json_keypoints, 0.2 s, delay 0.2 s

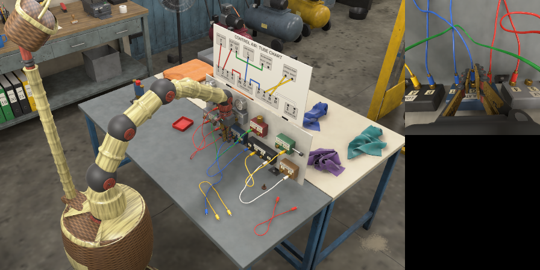R 768 -122 96, 10 -3 -99, 22 98 0, 11. Base. Camera -584 -1046 1394, 61 50 -61, 62 -78 -2
{"arm": {"points": [755.2, -119.1, 215.7, 764.1, -137.4, 96.4, 770.9, -106.9, 96.4]}, "base": [0.0, 0.0, 0.000]}

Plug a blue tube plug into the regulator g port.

{"arm": {"points": [765.8, -120.6, 217.4, 776.1, -133.7, 98.1, 780.6, -113.7, 98.1]}}
